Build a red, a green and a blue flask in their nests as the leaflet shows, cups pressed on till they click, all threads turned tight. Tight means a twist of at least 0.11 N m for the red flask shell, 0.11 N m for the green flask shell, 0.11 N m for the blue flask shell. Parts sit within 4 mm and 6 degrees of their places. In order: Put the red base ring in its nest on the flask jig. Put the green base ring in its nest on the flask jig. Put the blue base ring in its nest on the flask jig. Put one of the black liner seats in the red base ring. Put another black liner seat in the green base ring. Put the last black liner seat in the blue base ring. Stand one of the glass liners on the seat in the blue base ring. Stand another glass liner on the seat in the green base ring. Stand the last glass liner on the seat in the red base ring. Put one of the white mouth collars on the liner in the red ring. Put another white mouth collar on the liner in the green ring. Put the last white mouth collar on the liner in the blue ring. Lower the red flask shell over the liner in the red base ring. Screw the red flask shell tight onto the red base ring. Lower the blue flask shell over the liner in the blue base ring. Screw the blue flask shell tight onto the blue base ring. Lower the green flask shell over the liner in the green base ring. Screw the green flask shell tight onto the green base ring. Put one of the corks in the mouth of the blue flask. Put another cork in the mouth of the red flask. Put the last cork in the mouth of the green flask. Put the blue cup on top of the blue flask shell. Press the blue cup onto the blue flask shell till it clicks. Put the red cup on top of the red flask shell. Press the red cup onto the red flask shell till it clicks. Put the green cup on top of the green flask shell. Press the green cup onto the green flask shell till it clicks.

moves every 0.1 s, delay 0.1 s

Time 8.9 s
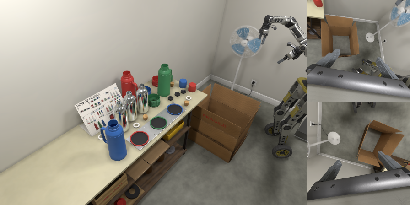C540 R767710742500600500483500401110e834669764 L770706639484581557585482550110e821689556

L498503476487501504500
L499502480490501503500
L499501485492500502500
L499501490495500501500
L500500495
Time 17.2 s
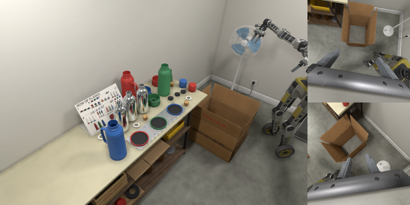C540 R761724771455588483464500593042e850713796 L781707603471591531574500567110e844689547

B500500575
B500500573
B500500569
B500500563
B500500554
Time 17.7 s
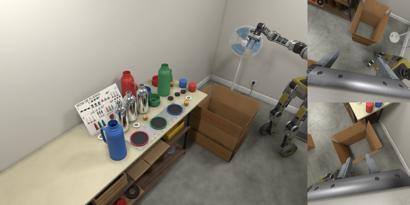C540 R738724735462588471441500580042e816713782 L802707579464591522553500585110e879689541

B500500543
L499500501 B500500530
R501500501 B500500517
R501500502 L499500501
B501500500
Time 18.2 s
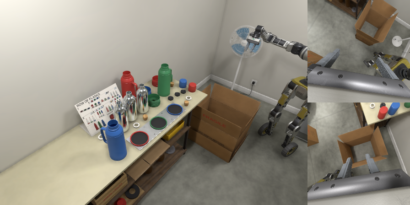C540 R731724717465588467431500573042e800713772 L813707570462591518542500591110e897689543

B503500499
B505500500
B507500500
B508500500
B509500500
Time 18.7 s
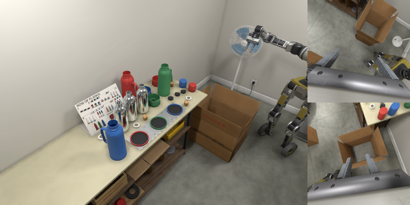C540 R729724717465588467431500573042e799713771 L811707569462591518542500591110e895689542

B509500500
B510500500
B510500500
B510500500
B510500500
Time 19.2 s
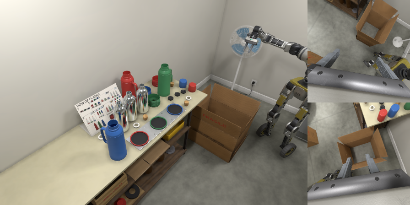C540 R724724714465588467431500573042e794713769 L806707567462591518542500591110e890689540

L500500500 B509500500
B507500500
B506500500
B505500500
hold
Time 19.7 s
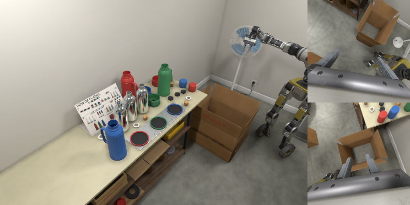C540 R720724713465588467431500573042e790713767 L802707565462591518542500591110e886689538

hold
hold
hold
hold
hold
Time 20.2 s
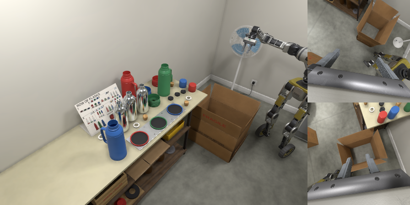C540 R720724713465588467431500573042e789713767 L802707565462591518542500591110e886689537

hold
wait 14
B500500505
B500500514
B500500524
R500500499 L501500499 B500500534
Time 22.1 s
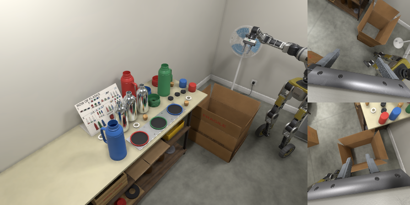C540 R719724709466588466429500571042e787713766 L804707563461591517540500592110e888689538

R500500499 B500500544
R500500499 B500500553
R500500499 B500500561
R500500499 B500500568
L501500500 B500500573
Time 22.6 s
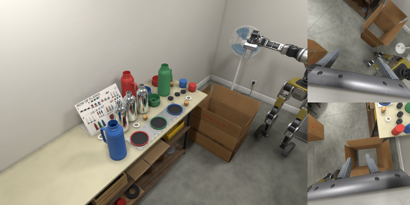C540 R713724679473588460417500556042e771713750 L825707553459591509522500598110e909689543

B500500576
B500500578
R500499499 L500500500 B500500580
B500500580
B500500577
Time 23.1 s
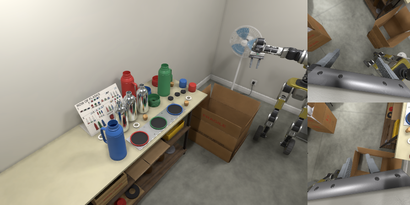C540 R715724632486588454404500530042e750713718 L859707545458591497492500600110e942689559

R500500501 B500500574
B500500569
B500500563
B500500556
B500500548
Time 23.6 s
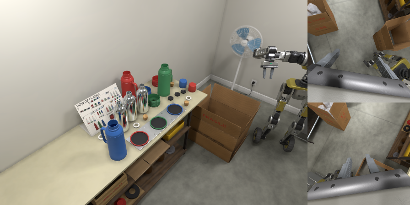C540 R728724593498588452400500504042e739713684 L890707546460591486467500594110e967689583

R500500501 L499500500 B500500539
R499500501 B500500529
R499500501 B500500519
hold
R499500501 L499500500 B503500500
